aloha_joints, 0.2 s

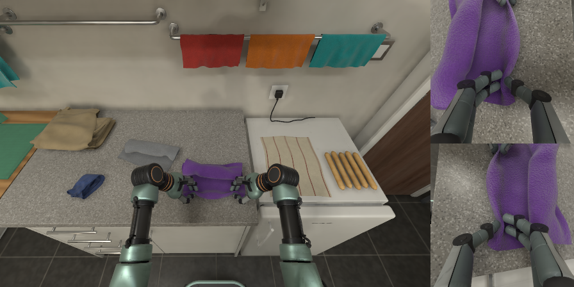R joints 0 -7 100 24 -87 -3, 464 -79 170, 20 52 -83, 97 0 24, 6, tips 0 -12 145, 12 9 147, -12 12 146. L joints 0 -8 101 20 -87 -3, 466 88 170, 22 -47 -86, -97 0 -25, 4, tips 0 12 145, 12 -8 147, -12 -11 147. Torso joints 871. Base. Head 0 50. Camera 128 0 868, 64 0 -77, 0 -100 0
[-0.005, -0.142, 1.761, 0.348, -1.525, -0.056, 0.03, 0.000, 0.012, 0.145, 0.012, -0.008, 0.147, -0.012, -0.011, 0.147, -0.002, -0.125, 1.738, 0.424, -1.516, -0.060, 0.04, 0.000, -0.012, 0.145, 0.012, 0.009, 0.147, -0.012, 0.012, 0.146, 0.871, 0.000, 0.000, 0.000, -0.002, 0.878]

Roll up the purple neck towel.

[-0.005, -0.142, 1.761, 0.348, -1.525, -0.056, 0.00, 0.000, 0.007, 0.145, 0.012, -0.003, 0.147, -0.012, -0.006, 0.147, -0.001, -0.126, 1.735, 0.422, -1.514, -0.061, 0.00, 0.000, -0.008, 0.145, 0.012, 0.004, 0.147, -0.012, 0.008, 0.146, 0.871, 0.000, 0.000, 0.000, -0.002, 0.876]
